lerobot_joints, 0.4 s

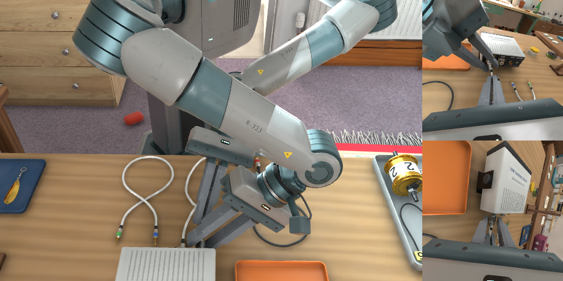R joints -63 147 40 92 102 -100 81, 566 -443 55, -35 -59 -73, -47 -56 68, 26. L joints 99 -17 -109 92 36 -45 111, 524 -410 49, 44 -70 -57, -64 -68 34, 4. Torso joints 470. Camera 880 -677 677, -56 46 -69, 63 78 0
{"right_j1.pos": -62.7, "right_j2.pos": 146.6, "right_j3.pos": 40.2, "right_j4.pos": 91.9, "right_j5.pos": 102.4, "right_j6.pos": -99.6, "right_j7.pos": 81.4, "right_grip.pos": 21, "left_j1.pos": 99.2, "left_j2.pos": -17.3, "left_j3.pos": -108.7, "left_j4.pos": 92.5, "left_j5.pos": 36.2, "left_j6.pos": -44.6, "left_j7.pos": 110.8, "left_grip.pos": 3, "t1.pos": 470.2}

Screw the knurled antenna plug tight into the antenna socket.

{"right_j1.pos": -62.0, "right_j2.pos": 145.1, "right_j3.pos": 40.8, "right_j4.pos": 93.1, "right_j5.pos": 102.0, "right_j6.pos": -98.2, "right_j7.pos": 81.6, "right_grip.pos": 10, "left_j1.pos": 99.2, "left_j2.pos": -17.3, "left_j3.pos": -108.7, "left_j4.pos": 92.4, "left_j5.pos": 36.3, "left_j6.pos": -44.6, "left_j7.pos": 110.8, "left_grip.pos": 0, "t1.pos": 470.3}
